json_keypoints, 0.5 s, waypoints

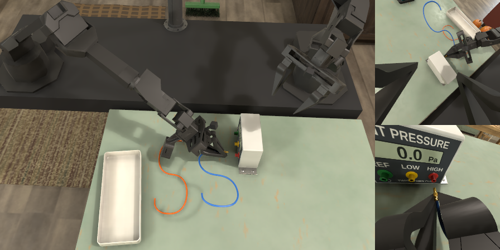R 367 168 851, 28 74 -61, 90 2 44, 3. L 326 303 1039, 36 -47 -81, -75 -66 6, 66. Camera 835 97 1626, -59 -3 -81, -5 100 0
{"right": {"points": [332.5, 79.7, 924.0, 356.3, 168.1, 845.6, 376.7, 168.6, 855.5]}, "left": {"points": [283.4, 360.0, 1135.6, 294.3, 274.9, 1041.3, 358.4, 332.0, 1036.4]}}

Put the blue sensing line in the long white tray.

{"right": {"points": [353.7, 0.9, 981.3, 361.8, 89.0, 899.6, 381.0, 90.1, 905.1]}, "left": {"points": [283.4, 359.9, 1135.7, 294.3, 274.8, 1041.4, 358.5, 331.9, 1036.5]}}
